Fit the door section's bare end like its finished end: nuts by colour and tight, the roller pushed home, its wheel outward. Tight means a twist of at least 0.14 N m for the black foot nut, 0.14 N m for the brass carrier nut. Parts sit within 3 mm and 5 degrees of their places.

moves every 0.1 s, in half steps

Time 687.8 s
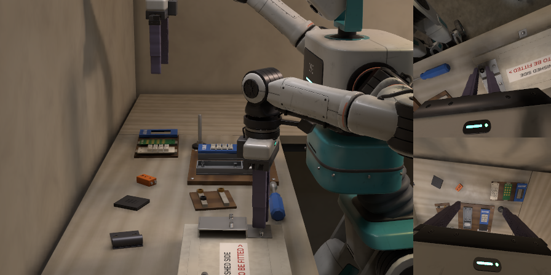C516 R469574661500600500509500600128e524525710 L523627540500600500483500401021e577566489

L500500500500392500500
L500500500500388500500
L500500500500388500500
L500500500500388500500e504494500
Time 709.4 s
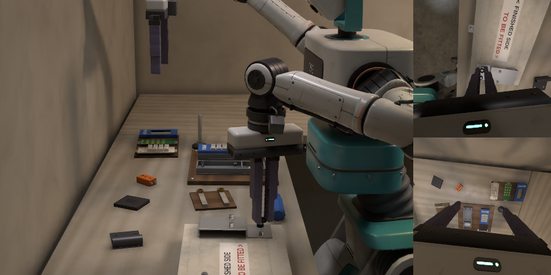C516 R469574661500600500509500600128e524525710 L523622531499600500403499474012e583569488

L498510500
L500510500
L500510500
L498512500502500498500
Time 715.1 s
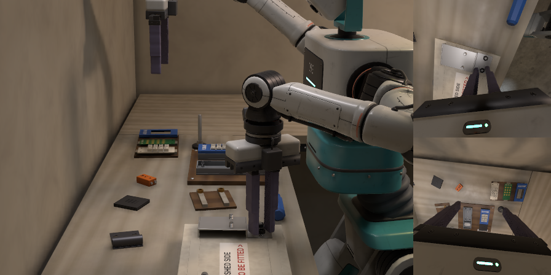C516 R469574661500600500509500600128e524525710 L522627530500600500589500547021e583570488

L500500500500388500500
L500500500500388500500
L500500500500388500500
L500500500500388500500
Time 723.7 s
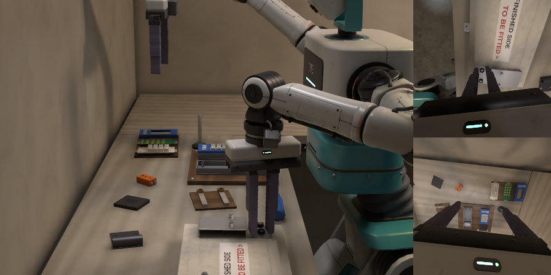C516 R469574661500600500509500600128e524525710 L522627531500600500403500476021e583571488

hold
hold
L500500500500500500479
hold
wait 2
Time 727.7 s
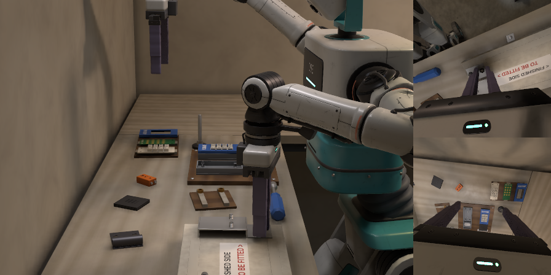C516 R469574661500600500509500600128e524525710 L522628530501600500474500404021e583572488

hold
L500500500500492500500
L500500500500454500500
L500500500500412500500
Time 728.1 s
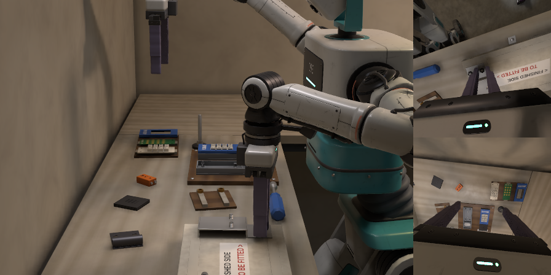C516 R469574661500600500509500600128e524525710 L522628531501600500488500401021e583572488

L500500500500392500500
L500500500500388500500
L500500500500388500500
L500500500500388500500
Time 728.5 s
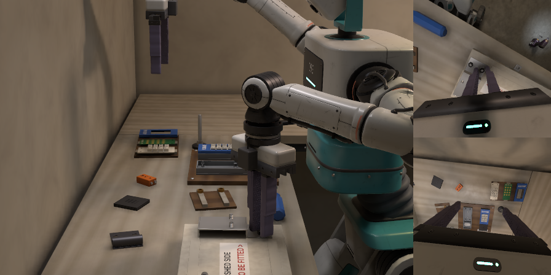C516 R469574661500600500509500600128e524525710 L522628531500600500564500423021e583571488

L500500500500388500500
L500500500500390500500
L500500500500390500500
L500500500500388500500
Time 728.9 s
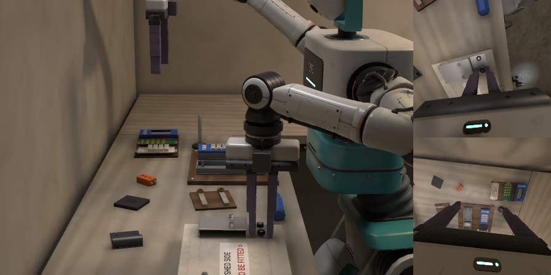C516 R469574661500600500509500600128e524525710 L522628530500600500600500496021e583571488

L500500500500388500500
L500500500498388500500
L500500500498388500500
L500500500500388500500
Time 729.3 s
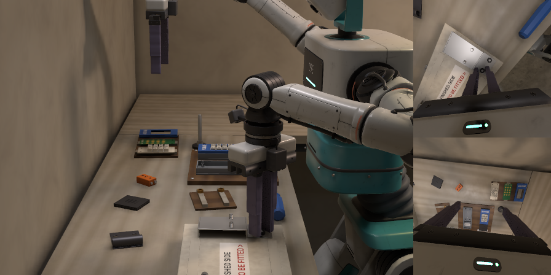C516 R469574661500600500509500600128e524525710 L522628530500600500570500572021e583572488

L500500500500388500500
L500500500500388500500
L500500500500390500500
L500500500500390500500
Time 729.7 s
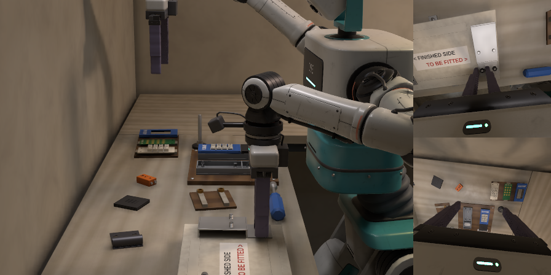C516 R469574661500600500509500600128e524525710 L522628530500600500494500600021e583571488

L500500500500388500500
L500500500500388500500
L500500500498388500500
L500500500498388500500
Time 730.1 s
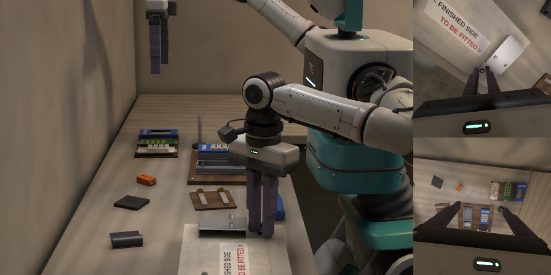C516 R469574661500600500509500600128e524525710 L522628530500600500422500562021e583571488

L500500500500388500500
L500500500500392500500
L500500500500410500500
L500500500500434500500
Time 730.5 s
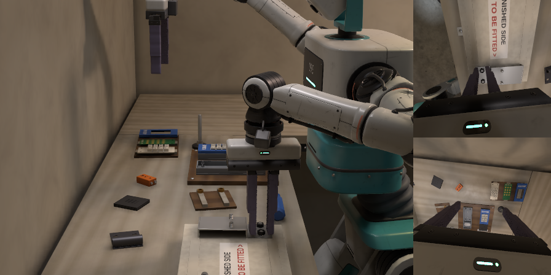C516 R469574661500600500509500600128e524525710 L522628530500600500401500490021e583571488

L500500500500464500500
hold
hold
L500500500500502500479
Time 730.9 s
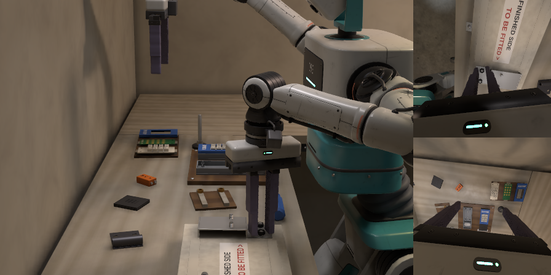C516 R469574661500600500509500600128e524525710 L522628530500600500403500474021e583571488

hold
L500500500500500500500
hold
hold
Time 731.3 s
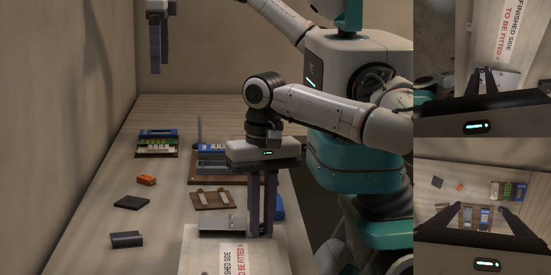C516 R469574661500600500509500600128e524525710 L522628530500600500403500475012e583571488

L500500500
hold
hold
L500500500500546500500
L500500500500592500500
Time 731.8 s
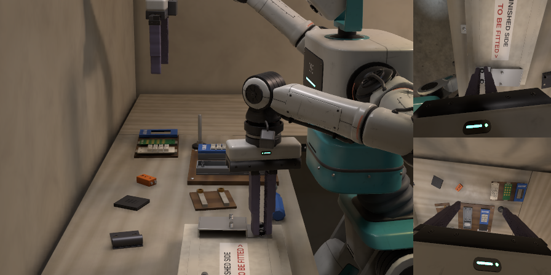C516 R469574661500600500509500600128e524525710 L522628530500600500400500498012e583571488

L500500500500610500500
L500500500500612500500
L500500500500612500500
L500500500500612500500
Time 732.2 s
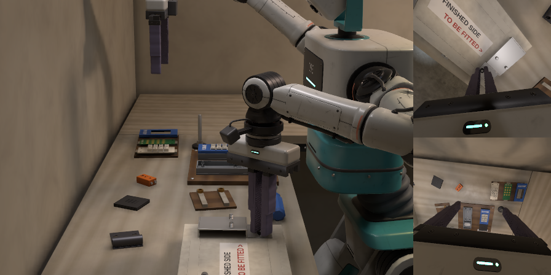C516 R469574661500600500509500600128e524525710 L522628530500600500431500572012e583572488

L500500500500612500500
L500500500500612500500
L500500500500612500500
L500500500500612500500
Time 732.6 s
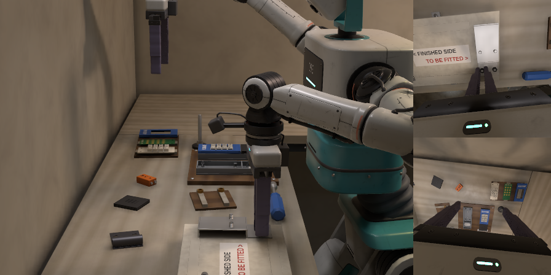C516 R469574661500600500509500600128e524525710 L522628530500600500508500600012e583572488

L500500500500610500500
L500500500500610500500
L500500500500612500500
L500500500500612500500
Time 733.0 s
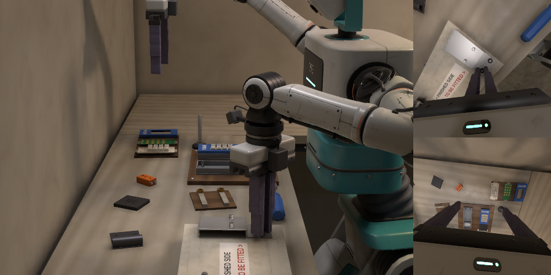C516 R469574661500600500509500600128e524525710 L522628531500600500579500561012e583571488

L500500500500612500500
L500500500500612500500
L500500500500612500500
L500500500500612500500
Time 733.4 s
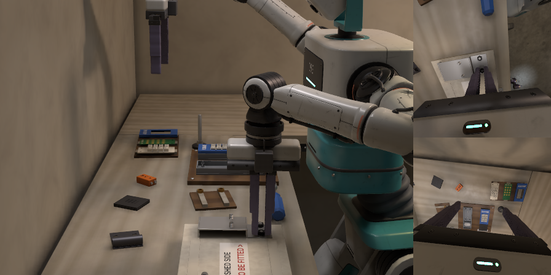C516 R469574661500600500509500600128e524525710 L522628531500600500598500482012e583571488

L500500500500612500500
L500500500500612500500
L500500500500612500500
L500500500500610500500
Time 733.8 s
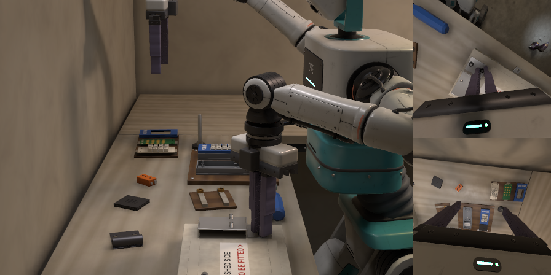C516 R469574661500600500509500600128e524525710 L522628531500600500553500415012e583571488

L500500500500610500500
L500500500500608500500
L500500500500590500500
L500500500500566500500
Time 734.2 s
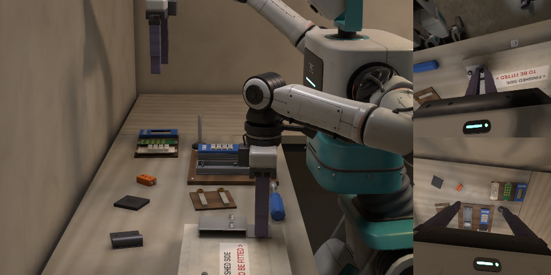C516 R469574661500600500509500600128e524525710 L522628531500600500484500401012e583571488

L500500500500536500500
L500500500500512500510
L500500500500502500509
hold
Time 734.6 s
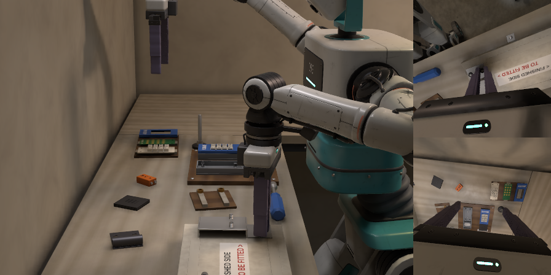C516 R469574661500600500509500600128e524525710 L522628531500600500474500404018e583571488

hold
L500500500500492500500
L500500500500454500500
L500500500500412500500
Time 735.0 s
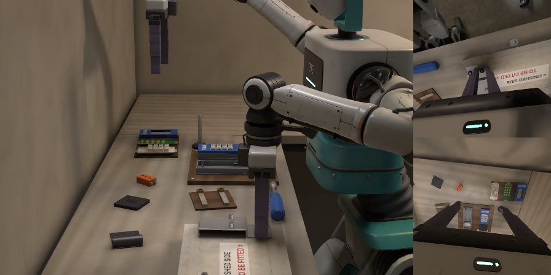C516 R469574661500600500509500600128e524525710 L522628531500600500497500400021e583571488

L500500500500392500500
L500500500500388500500
L500500500500388500500
L500500500500388498500
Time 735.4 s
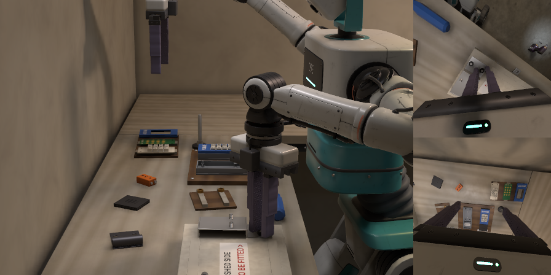C516 R469574661500600500509500600128e524525710 L522628530500600500572500430021e583571488

L500500500500388500500
L500500500500388500500
L500500500500390500500
L500500500500390500500
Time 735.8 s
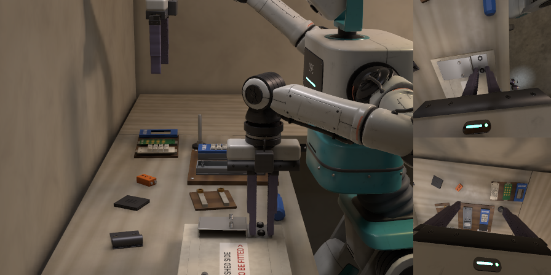C516 R469574661500600500509500600128e524525710 L522628530500600500600500506021e583572488

L500500500500388500500
L500500500500388500500
L500500500500388500500
L500500500500388500500
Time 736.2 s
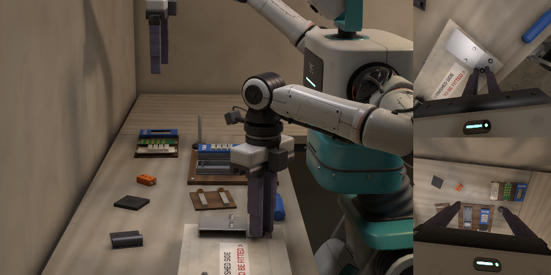C516 R469574661500600500509500600128e524525710 L522628530500600500562500579021e583572488

L500500500500388500500
L500500500500388500500
L500500500500388500500
L500500500500390500500
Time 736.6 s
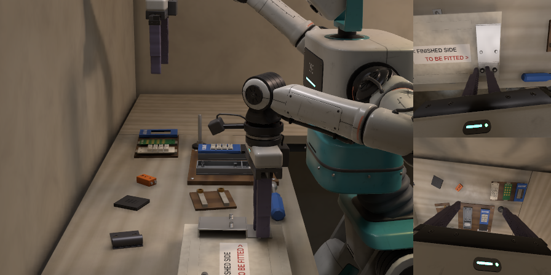C516 R469574661500600500509500600128e524525710 L522628530500600501483500599021e583571488

L500500500498390500500
L500500500498388500500
L500500502500388500500
L500500500500388500500
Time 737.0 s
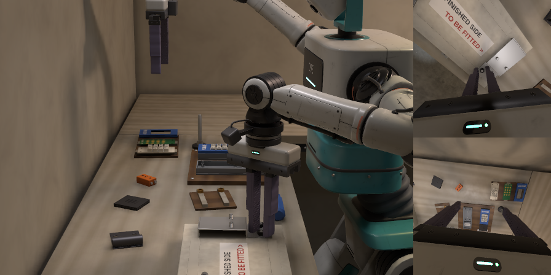C516 R469574661500600500509500600128e524525710 L522628531500600500416500554021e583572488

L500500500500388500500
L500500500500392500500
L500500500500410500500
L500500500500434500500
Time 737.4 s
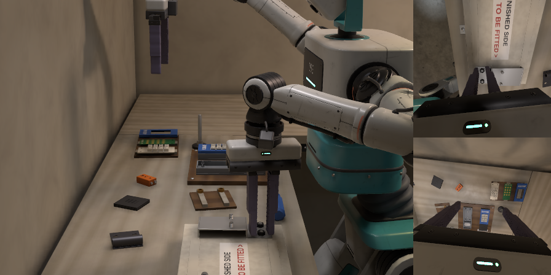C516 R469574661500600500509500600128e524525710 L522628531500600500401500484021e583571488

L500500500500464500500
hold
hold
L500500500500500500479
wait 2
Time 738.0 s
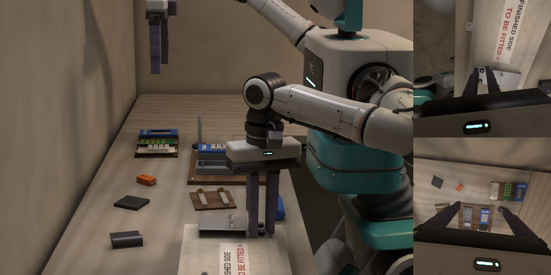C516 R469574661500600500509500600128e524525710 L522628531500600500403500474021e583571488

hold
hold
hold
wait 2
L500500500500548500500
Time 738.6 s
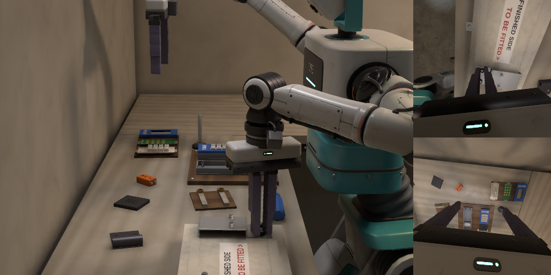C516 R469574661500600500509500600128e524525710 L522628531500600500403500474012e583571488

L500500500500594500500
L500500500500610500500
L500500500500610500500
L500500500500612500500
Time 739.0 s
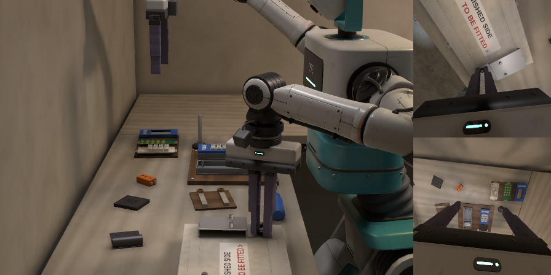C516 R469574661500600500509500600128e524525710 L522628531500600500412500547012e583572488

L500500500500612500500
L500500500500612500500
L500500500500612500500
L500500500500612500500
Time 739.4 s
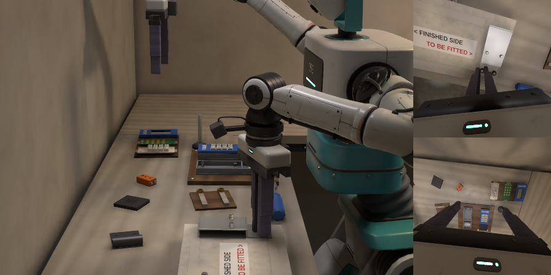C516 R469574661500600500509500600128e524525710 L522628531500600500476500597012e583572488

L500500500500612500500
L500500500500612500500
L500500500500612500500
L500500500500610500500
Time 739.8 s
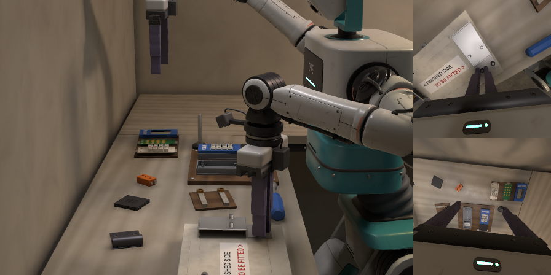C516 R469574661500600500509500600128e524525710 L522628530500600500556500583012e583572488

L500500500500610500500
L500500500500612500500
L500500500500612500500
L500500500500612500500
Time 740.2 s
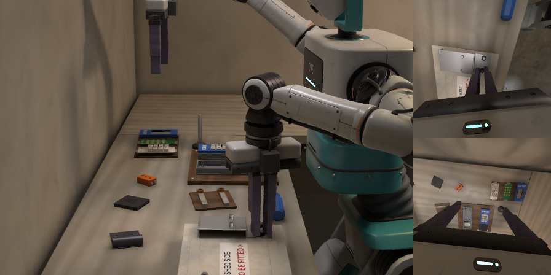C516 R469574661500600500509500600128e524525710 L522628530500600500599500514012e583572488

L500500500500608500500
L500500500500582500500
L500500500500556500500
L500500500500548500500
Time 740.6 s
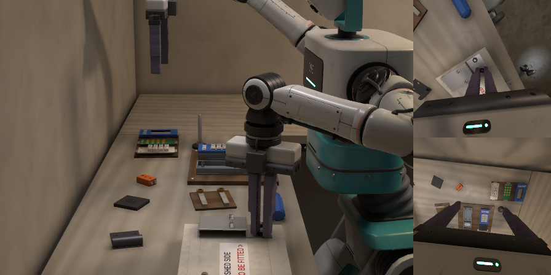C516 R469574661500600500509500600128e524525710 L522628530500600500588500453012e583572488

L500500500500550500500
L500500500500544500500
L500500500500534500500
L500500500500530500500
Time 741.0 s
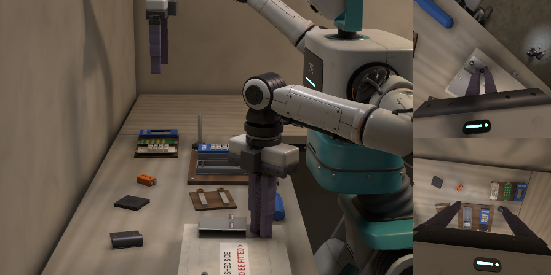C516 R469574661500600500509500600128e524525710 L522628530500600500569500428012e583572488

L500500500500530500500
L500500500500530500500
L500500500500530500500
L500500500500530498500
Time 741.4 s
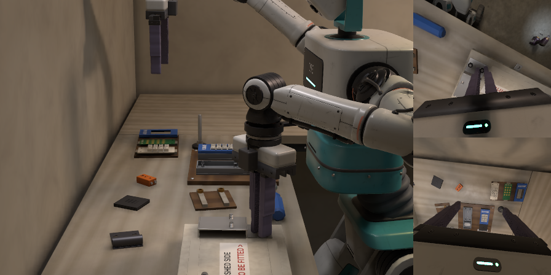C516 R469574661500600500509500600128e524525710 L522628530500600500552500414012e583572488

L500500500500530498500
L500500500500530500500
L500500500500528500500
L500500500500518500500
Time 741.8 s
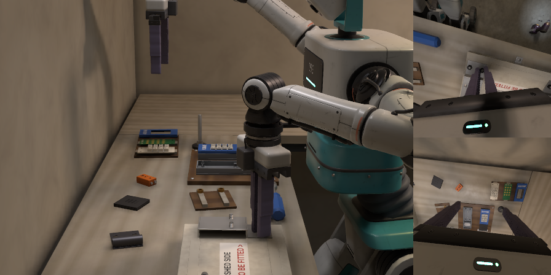C516 R469574661500600500509500600128e524525710 L522628530500600500533500406012e583572488

hold
hold
L500500500500502500511
hold
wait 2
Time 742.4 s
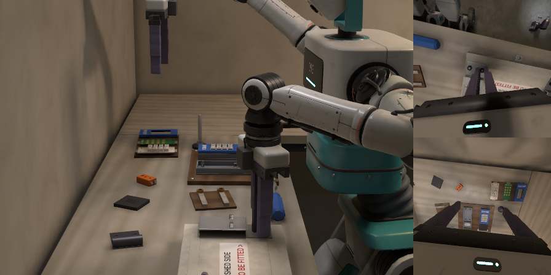C516 R469574661500600500509500600128e524525710 L522628530500600500531500405020e583572488

hold
hold
L500498502
L502484504
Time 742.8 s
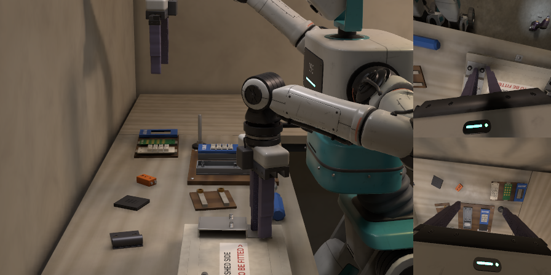C516 R469574661500600500509500600128e524525710 L522628531500600500530500405023e583572488

L502470508500496500500
L501478528500486502500
L502494546500476500500e458536504
L502508542500478500500e464528506
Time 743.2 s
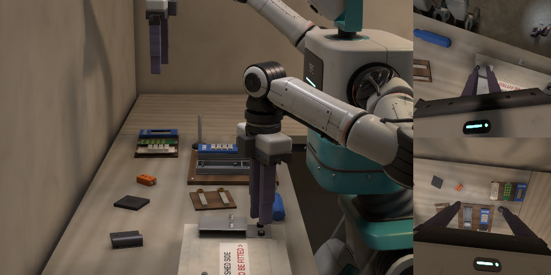C516 R469574661500600500509500600128e524525710 L523624538500600500542500409023e577577489

L501516528500486500500e478520505
L503522514
L502522504
L500512500
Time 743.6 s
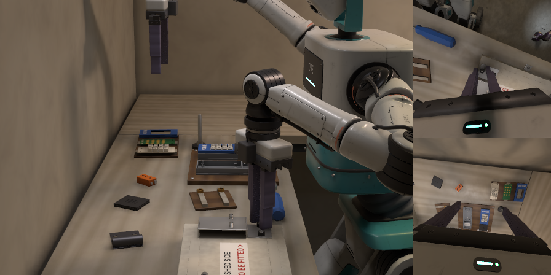C516 R469574661500600500509500600128e524525710 L523628540500600500545500411023e575580489

hold
L500500500
L500500500500498500476
hold
L500500500500500500500
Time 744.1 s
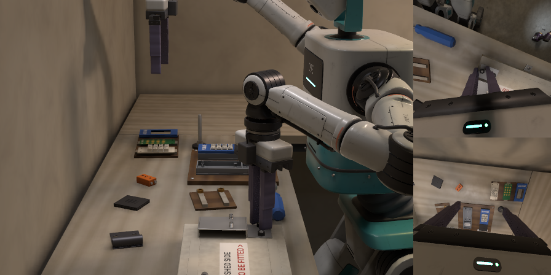C516 R469574661500600500509500600128e524525710 L523628540500600500546500411012e575580489

hold
hold
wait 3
L500500500500514500500
L500500500500526500500
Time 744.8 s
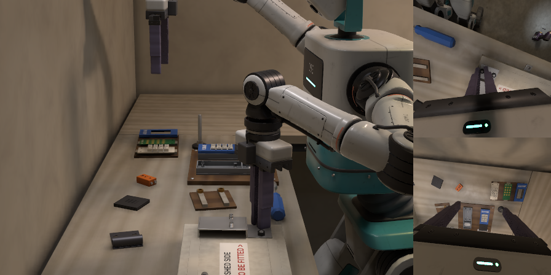C516 R469574661500600500509500600128e524525710 L523628540500600500543500410012e575580489

L500500500500532500500
L500500500500532500500
L500500500500532500500
L500500500500532500500
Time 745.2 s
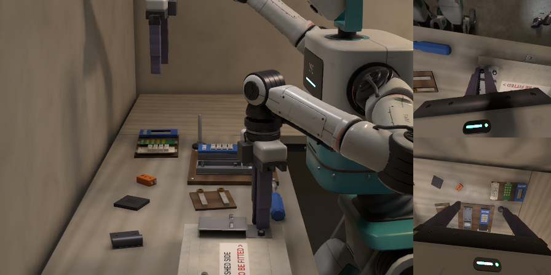C516 R469574661500600500509500600128e524525710 L523628540500600500522500402012e575580489

L500500500500532500500
L500500500500530500500
L500500500500520500500
hold
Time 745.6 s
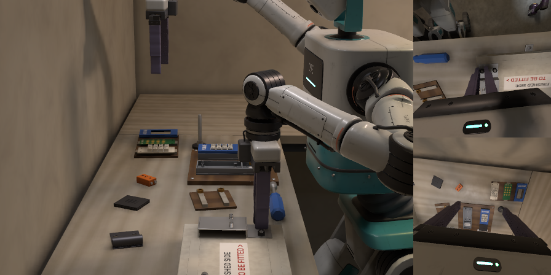C516 R469574661500600500509500600128e524525710 L523628540500600500503500400013e575580489

hold
L500500500500502500510
hold
hold
hold
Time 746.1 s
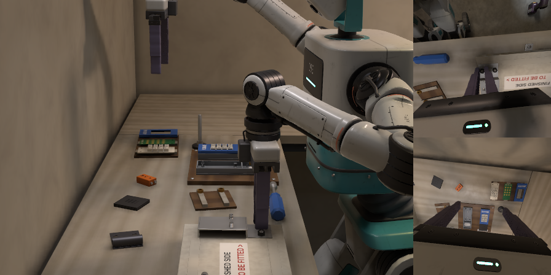C516 R469574661500600500509500600128e524525710 L523628540500600500503500400023e575580489

hold
hold
L500496500
L498480500
L492460500500494500507
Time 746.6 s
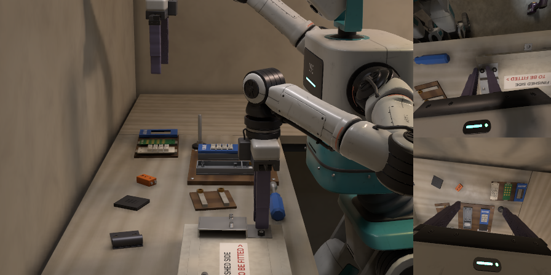C516 R469574661500600500509500600128e524525710 L523627540500600500502500400023e574580489

L466452500500474500500e451512509
L436454501500450500517e423506520
L410472501500430500500e421494522
L396490501500418500528e423482526
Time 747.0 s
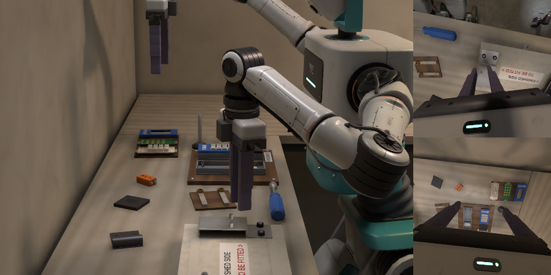C516 R469574661500600500509500600128e524525710 L510618540500600500535500406040e560581493

L392500500500414500500e433472525
L390502500500414502510e434462529
L388500500500414502500e438456531
L390500500500414502510e436460537
